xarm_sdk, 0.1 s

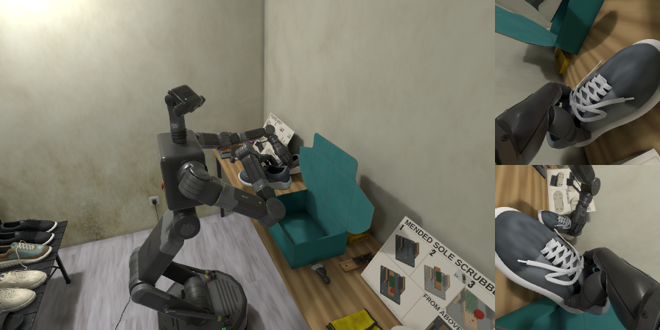R 424 35 1027, 42 -19 -89, 64 75 15, 70, tips 14 6 125, 21 90 126, 4 92 125, -12 95 122, -27 92 108. L 646 307 906, 42 -3 -91, 5 100 0, 71, tips 15 -6 126, 21 -93 126, 4 -93 126, -12 -96 122, -28 -95 106. Base. Camera -80 -1126 1762, 28 83 -48, 94 -33 -2
right.set_servo_cartesian([423.6, 34.6, 1027.3, 170.7, 25.8, 135.4])
right.set_gripper_position(619)
right.move_thumb(14.2, 5.9, 124.8)
right.move_index(21.0, 89.6, 126.0)
right.move_middle(4.1, 92.0, 125.3)
right.move_ring(-12.2, 94.8, 121.6)
right.move_little(-27.3, 91.5, 108.4)
left.set_servo_cartesian([645.8, 306.9, 906.4, -179.7, 24.9, 177.3])
left.set_gripper_position(632)
left.move_thumb(14.9, -6.5, 125.8)
left.move_index(20.5, -92.5, 126.3)
left.move_middle(4.2, -93.3, 125.7)
left.move_ring(-12.4, -96.0, 121.7)
left.move_little(-28.2, -95.4, 106.5)
base.move(0.0, 0.0, 0.0)

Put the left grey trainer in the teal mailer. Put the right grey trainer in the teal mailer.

right.set_servo_cartesian([420.8, 32.2, 1029.1, 170.6, 25.7, 135.4])
right.set_gripper_position(488)
right.move_thumb(16.2, 48.7, 115.8)
right.move_index(20.0, 66.5, 125.0)
right.move_middle(4.1, 81.9, 124.3)
right.move_ring(-11.5, 87.8, 122.3)
right.move_little(-27.2, 92.2, 108.3)
left.set_servo_cartesian([643.8, 304.9, 909.3, -179.9, 24.9, 177.2])
left.set_gripper_position(504)
left.move_thumb(16.2, -46.5, 118.8)
left.move_index(20.3, -71.7, 127.3)
left.move_middle(4.1, -84.6, 125.6)
left.move_ring(-12.4, -90.4, 122.4)
base.move(-19.3, -25.2, 0.0)
